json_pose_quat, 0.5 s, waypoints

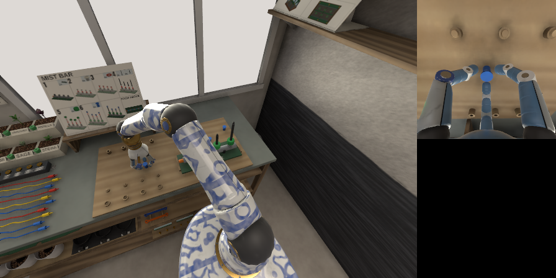R 553 277 801, 0 1 -100, 50 87 1, 35, tips 0 -26 147, 22 13 147, -22 13 147. Base. Camera 14 125 1514, 62 -22 -75, -34 -94 0
{"arm": {"position": [0.553, 0.277, 0.801], "rotation": [0.001, -0.258, -0.966, -0.004], "gripper": 0.035, "thumb": [0.000, -0.026, 0.147], "index": [0.022, 0.013, 0.147], "middle": [-0.022, 0.013, 0.147]}, "base": [0.000, 0.000, 0.000]}

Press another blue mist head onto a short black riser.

{"arm": {"position": [0.553, 0.277, 0.786], "rotation": [0.000, -0.258, -0.966, -0.005], "gripper": 0.019, "thumb": [0.000, -0.017, 0.147], "index": [0.015, 0.008, 0.147], "middle": [-0.014, 0.008, 0.147]}}
